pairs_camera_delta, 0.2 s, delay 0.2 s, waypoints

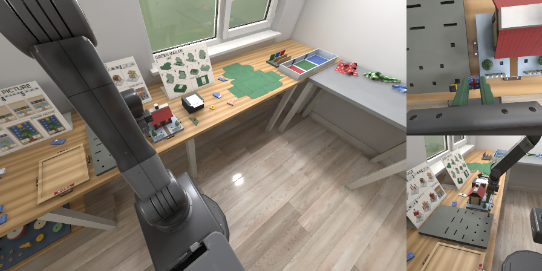R -308 -29 764, -9 50 86, 84 -43 34, 19. Base. Camera 706, 0 -60 -80

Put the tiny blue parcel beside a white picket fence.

position x=+74 y=-40 z=+52 rotation rx=+0.2 ry=+0.2 rz=-0.2 grip=-10 | base forward=+0 left=+0 turn_left=-0.1
